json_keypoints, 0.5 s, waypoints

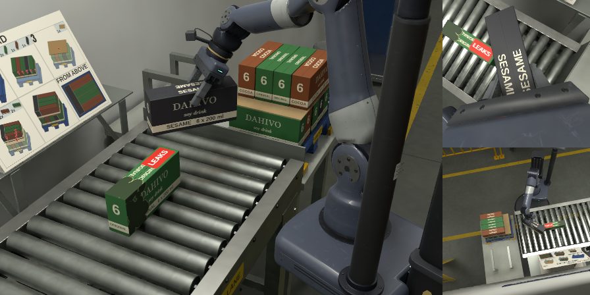R 555 67 1087, 27 46 -84, 92 -40 8, 58. Base. Camera -423 886 1699, 62 -59 -52, -69 -73 0
{"arm": {"points": [522.2, 11.0, 1187.5, 519.4, 82.2, 1083.4, 590.8, 51.4, 1089.6]}, "base": [0.0, 0.0, 0.000]}

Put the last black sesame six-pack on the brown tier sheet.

{"arm": {"points": [481.3, -150.6, 1186.6, 525.7, -98.4, 1082.4, 562.9, -154.4, 1092.3]}}
